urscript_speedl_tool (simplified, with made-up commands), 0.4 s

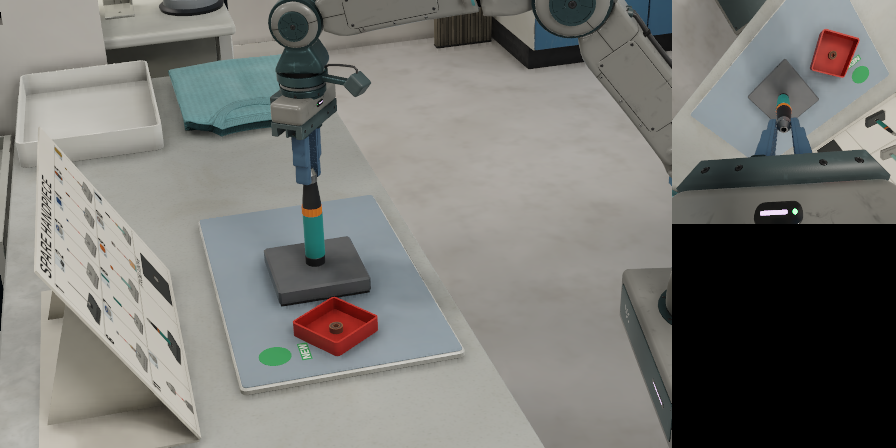R -74 667 1431, -1 100 0, -42 -1 -91, 19. Base. Camera 852, -2 47 88, 100 5 0

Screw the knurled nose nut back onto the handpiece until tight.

speedl(in_tool([0.000, -0.001, 0.000, 0.01, -0.01, 2.22]), a=5)
rq_move(255)
set_base([0.000, 0.000, 0.000])
